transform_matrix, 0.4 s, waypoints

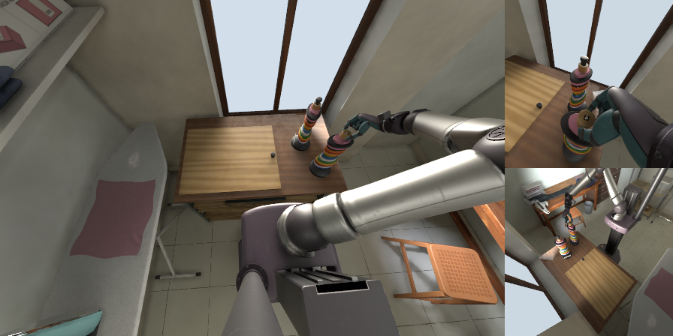R 450 -298 1131, 0 43 -90, 100 1 0, 21, tips 15 21 125, 15 68 126, 7 45 63, -10 42 56, -22 42 51. Base. Camera 5 147 1712, 46 -3 -89, -7 -100 0
matrix: -0.006 1.000 -0.003 0.450 0.905 0.006 0.426 -0.298 0.426 0.000 -0.905 1.131; gripper: 0.021; thumb: 0.015 0.021 0.125; index: 0.015 0.068 0.126; middle: 0.007 0.045 0.063; ring: -0.010 0.042 0.056; little: -0.022 0.042 0.051
base: 0.000 0.000 0.000

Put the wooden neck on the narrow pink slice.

matrix: -0.005 1.000 -0.003 0.450 0.905 0.006 0.425 -0.298 0.425 0.000 -0.905 1.122; gripper: 0.005; thumb: 0.016 0.040 0.121; index: 0.017 0.050 0.121; ring: -0.011 0.042 0.056
